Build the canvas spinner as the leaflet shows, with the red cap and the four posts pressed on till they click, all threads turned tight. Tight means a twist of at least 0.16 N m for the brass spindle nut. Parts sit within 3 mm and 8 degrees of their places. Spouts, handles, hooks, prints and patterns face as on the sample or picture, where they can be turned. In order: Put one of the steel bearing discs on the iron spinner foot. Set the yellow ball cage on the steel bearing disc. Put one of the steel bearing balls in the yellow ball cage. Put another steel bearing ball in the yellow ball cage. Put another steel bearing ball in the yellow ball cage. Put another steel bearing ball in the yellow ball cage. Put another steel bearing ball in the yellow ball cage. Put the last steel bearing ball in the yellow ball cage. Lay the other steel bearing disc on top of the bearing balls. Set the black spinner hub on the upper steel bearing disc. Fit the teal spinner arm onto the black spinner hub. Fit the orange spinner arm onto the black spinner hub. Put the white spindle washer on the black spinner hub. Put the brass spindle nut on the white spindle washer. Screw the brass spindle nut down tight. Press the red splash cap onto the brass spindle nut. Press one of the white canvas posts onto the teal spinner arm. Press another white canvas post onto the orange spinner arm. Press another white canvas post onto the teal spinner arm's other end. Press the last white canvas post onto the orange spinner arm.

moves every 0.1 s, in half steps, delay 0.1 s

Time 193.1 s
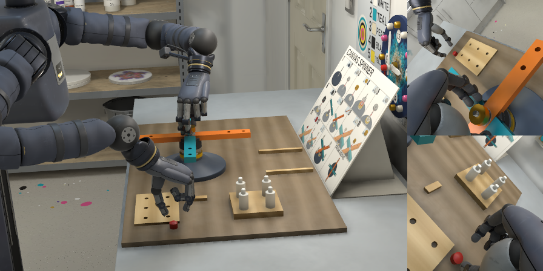C521 R473668574500600500594500534018t515523624i515570625m506544575r490540567l478539559e382611526 L480651655501600502529498596043t515483624i524424625m506424626r490459566l479461560e457611748

L472500543500492500500
L478500542500492500500m501503499
L494502537500490500500m501508498
L509502529500490500500m500510498
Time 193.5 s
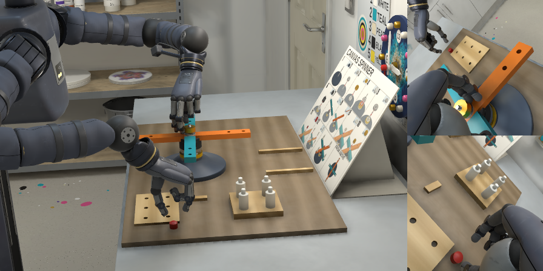C521 R473668574500600500594500534018t515523624i515570625m506544575r490540567l478539559e382611526 L475651663501600503523497597046t515483624i524424625m507418626r490459566l479461560e453611756

L522500522500490500500m499507498
L538500518500488500500m498506499
L551500507500488500500
L557506486502486500500e517490474
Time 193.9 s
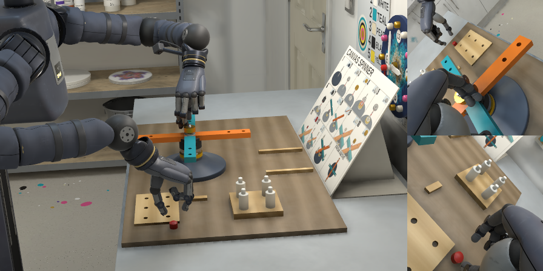C521 R473668574501600500594499534018t515523624i515570625m506544575r490540567l478539559e382611526 L479650668500600502517497599041t515483624i524424625m508428624r490459566l479461560e451611759

L543508465502488500500m498498501
L522504462502490500500m499497501
L504502461502490500500i500491501m500496501
L490502465500490500500i501488501
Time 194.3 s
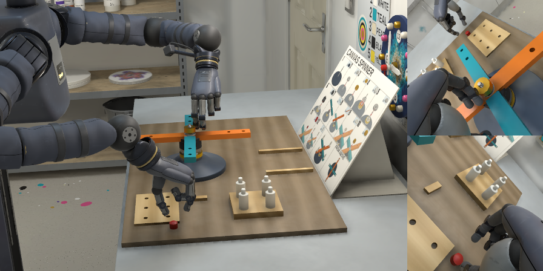C521 R474668574500600500594500534018t515523624i515570625m506544575r490540567l478539559e382611526 L487651663500600503508497600038t515483624i523432624m505426625r490459566l479461560e454610754

L475502468500490500500i501487501
L459500474500490500500i502491500m501499500
L448498487500492500500i502496500
L449500513500492498500i500502500
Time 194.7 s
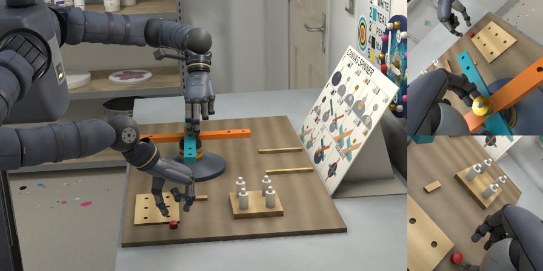C521 R473668574500600500594500534018t515523624i515570625m506544575r490540567l478539559e382611526 L481651656499600503501497600046t515483624i524419625m506424625r490459566l479461560e456610752

L457500531500490500500i500505500
L469500533500490500500
L485500532500490500500i500503500m499508499
L499500530500490500500m499509499e486492524
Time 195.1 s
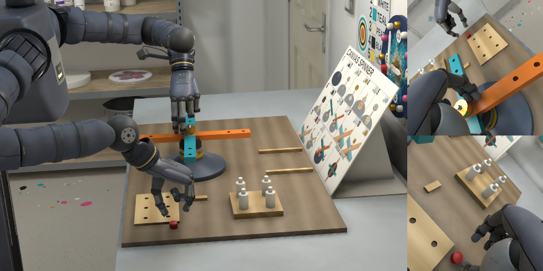C521 R473668574500600500594500534018t515523624i515570625m506544575r490540567l478539559e381611526 L473651661500600503494497600048t515483624i524423625m507418626r490459566l479461560e452610759

L515500529500490502500m499507499e488490521
L533502529500490500500m499505499
L548504521502488500500m498505499
L556506500502488500500
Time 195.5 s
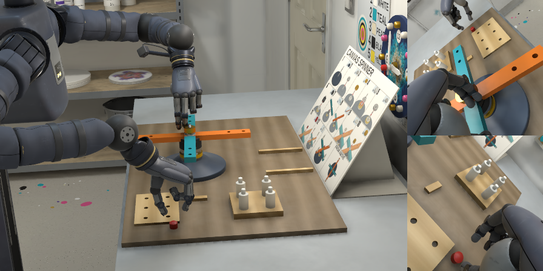C521 R473668574501600500594499534018t515523624i515570625m506544575r490540567l478539559e382610526 L475650667500600502488498599042t515483624i524424625m508429624r490459566l479461560e449609764

L550506479502490502500m498498501
L533504468502490500500m499496501
L517502466500490500500i500491501m500496501
L502502464500490500500i501489501
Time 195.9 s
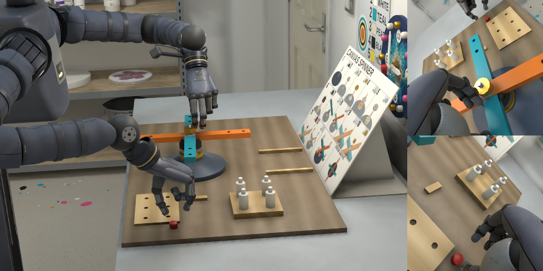C521 R473668574500600500594500534018t515523624i515570625m506544575r490540567l478539559e382610526 L484651664499600503480497598038t515483624i523432624m505426625r490459566l479461560e451609760

L486502463500490500500i502487501
L468500463500492500500i502491501
L453498475502492500500i502495501
L447498497502490500500i500501500
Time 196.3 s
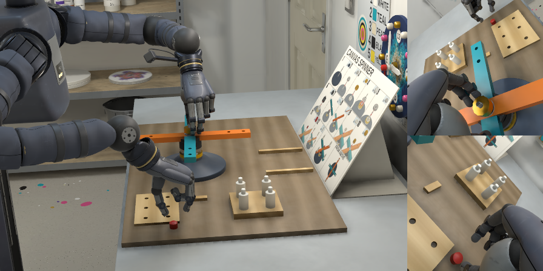C521 R473668574500600500594500534018t515523624i515570625m506544575r490540567l478539559e382610526 L480651657498600503473497596046t515483624i524419625m506424625r490459566l479461560e454609756

L451500515500490500500i499505500
L462502524500490500500
L477502529500490500500i500503500m501507499e485496528
L491500529500490500500m500509498e487492526
